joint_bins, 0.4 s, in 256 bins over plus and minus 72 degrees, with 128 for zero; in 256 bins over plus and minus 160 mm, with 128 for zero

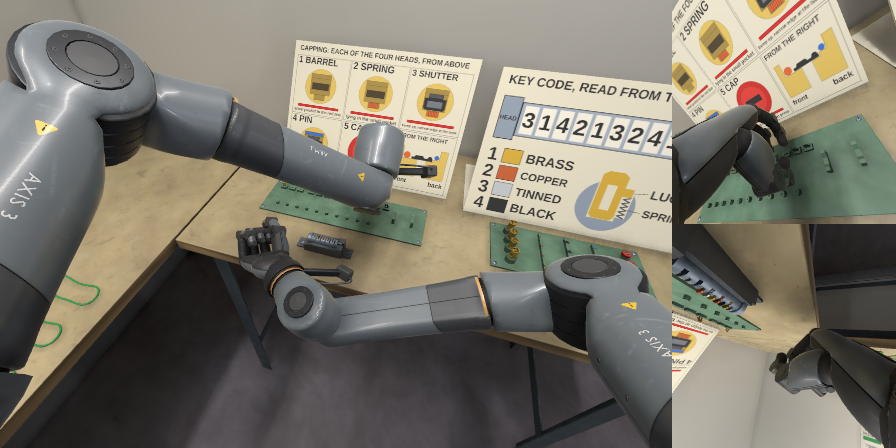R joints 64 25 -95 99 -37 -52 -42, 529 191 918, 81 37 45, 16 61 -78, 0, tips 38 63 102, 25 42 64, 6 40 65, -13 37 59. L joints 104 32 -113 91 64 -53 101, 659 -22 856, 0 1 -100, -100 -9 0, 5, tips 17 -31 108, 25 -61 109, 6 -44 74, -13 -41 67. Torso joints 566. Base. Head 6 46. Camera 130 8 1322, 69 7 -72, 10 -99 0

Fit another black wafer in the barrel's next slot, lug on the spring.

128 128 128 128 128 128 128 0 128 128 128 128 128 128 128 128 128 128 128 128 124 126 127 122 124 137 120 14 128 128 128 128 128 128 128 128 128 128 128 128 129 128 128 128 128 128
